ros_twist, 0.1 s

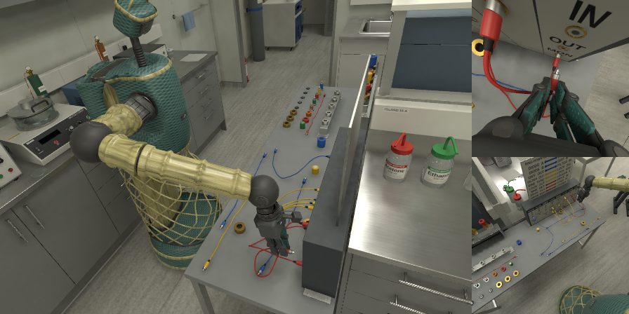R 800 -633 111, 17 -2 -99, -14 -99 0, 11. Camera 915 -1163 875, -30 74 -60, 95 28 -12

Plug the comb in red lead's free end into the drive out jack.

twist: {linear: {x: 0.001, y: 0.001, z: 0.000}, angular: {x: 0.00, y: 0.00, z: 0.00}}
gripper: {position: 0.000}
